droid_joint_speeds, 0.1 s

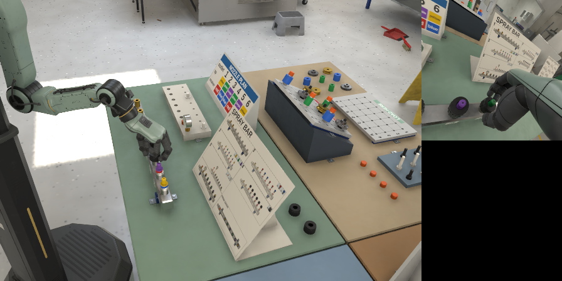R joints 72 -10 119 1 -73 -1, 235 -395 119, 0 0 -100, 33 -94 0, 41, tips 18 26 148, 31 87 150, 8 85 150, -13 49 75. Torso joints 823. Base. Camera -505 -1129 977, 66 44 -61, 58 -82 3

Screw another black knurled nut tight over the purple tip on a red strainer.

[-0.02, 0.06, 0.20, -0.01, -0.26, 0.02, 0.56, 0.003, -0.024, 0.000, 0.003, 0.019, 0.000, 0.000, 0.029, 0.000, 0.000, 0.000, 0.000, 0.000, 0.000, 0.000, 0.00]
